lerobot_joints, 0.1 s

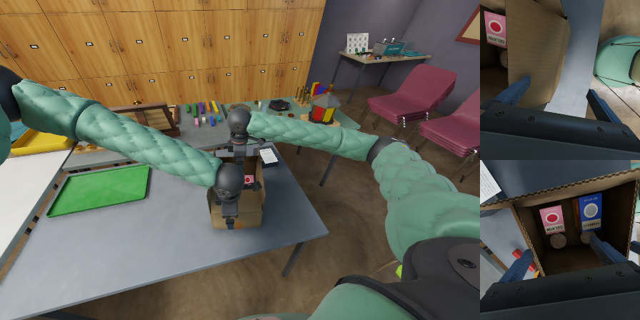R joints 61 49 -68 119 73 -98 -10, 667 -196 216, 1 0 -100, -96 27 -1, 110. L joints 100 13 -117 129 70 -67 15, 480 -105 190, 17 -5 -98, -95 27 -18, 109. Torso joints 748. Base. Camera 142 -30 753, 69 -22 -68, -31 -95 0
{"right_j1.pos": 61.2, "right_j2.pos": 48.6, "right_j3.pos": -67.6, "right_j4.pos": 118.5, "right_j5.pos": 72.5, "right_j6.pos": -98.4, "right_j7.pos": -9.8, "right_grip.pos": 100, "left_j1.pos": 100.2, "left_j2.pos": 12.7, "left_j3.pos": -116.7, "left_j4.pos": 129.5, "left_j5.pos": 70.3, "left_j6.pos": -67.0, "left_j7.pos": 14.9, "left_grip.pos": 99, "t1.pos": 748.4, "forward.pos": 0.0, "left.pos": 0.0, "turn_left.pos": 0.0}

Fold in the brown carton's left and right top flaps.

{"right_j1.pos": 59.5, "right_j2.pos": 49.5, "right_j3.pos": -68.2, "right_j4.pos": 120.4, "right_j5.pos": 71.6, "right_j6.pos": -97.7, "right_j7.pos": -8.6, "right_grip.pos": 100, "left_j1.pos": 98.7, "left_j2.pos": 13.4, "left_j3.pos": -118.3, "left_j4.pos": 127.4, "left_j5.pos": 68.8, "left_j6.pos": -66.0, "left_j7.pos": 13.4, "left_grip.pos": 100, "t1.pos": 747.9, "forward.pos": 0.0, "left.pos": 0.0, "turn_left.pos": 0.0}
